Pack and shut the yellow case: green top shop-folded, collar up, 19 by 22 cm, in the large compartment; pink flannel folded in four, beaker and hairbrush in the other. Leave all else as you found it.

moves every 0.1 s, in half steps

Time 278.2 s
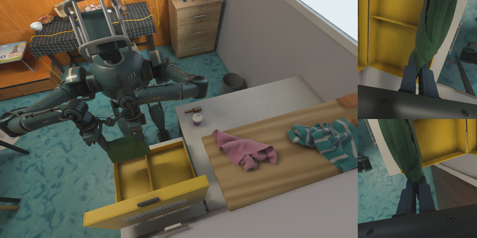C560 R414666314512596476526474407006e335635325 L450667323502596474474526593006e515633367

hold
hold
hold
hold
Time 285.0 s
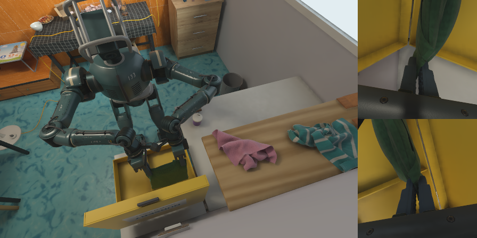C560 R463685287531584455517449416006e370645319 L499686297521585452483551584006e534647381

R526554472488500498500 L526554470488500498500
R522564472488500498500e520528499 L522566472488500500500
R517566475488502500500e518526501 L519566475490502499500
R510542484 L510542484494502499500
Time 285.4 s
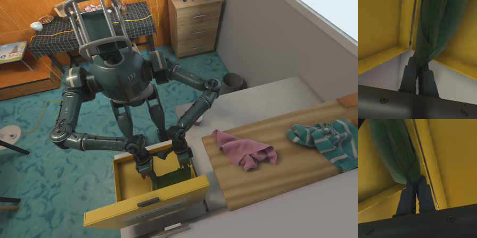C560 R467699282531580448517442420006e375651319 L503701291521582446484557580006e535655382

R503514495 L503514495
L498498500498500500500
hold
hold
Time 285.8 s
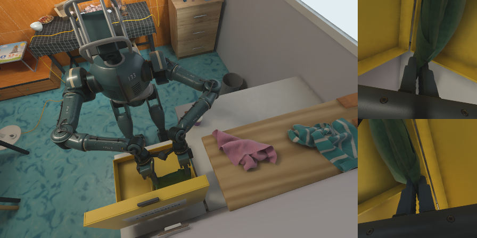C560 R468700281531580448516442420006e376652319 L503701290521581445484558580006e536656382

hold
R498498500498500498500
R498498500 L500498502
hold
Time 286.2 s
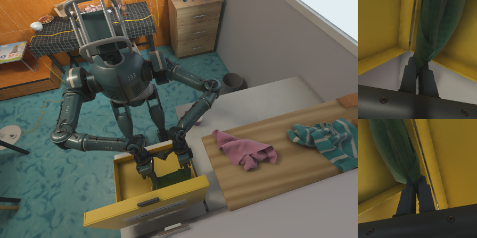C560 R467700281531579448516441421006e375652319 L503701291521581445484558580006e536656382

hold
hold
hold
hold
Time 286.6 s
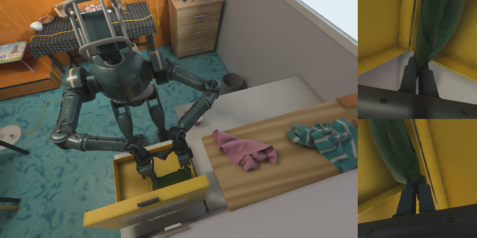C560 R467699281531579448516441421006e375652319 L503701291521581445484558580006e536656382

hold
hold
hold
hold
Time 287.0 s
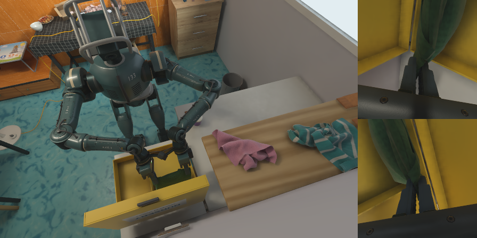C560 R467699281531579448516441421006e375652319 L503701291521581445484558580006e536656382

hold
hold
hold
hold
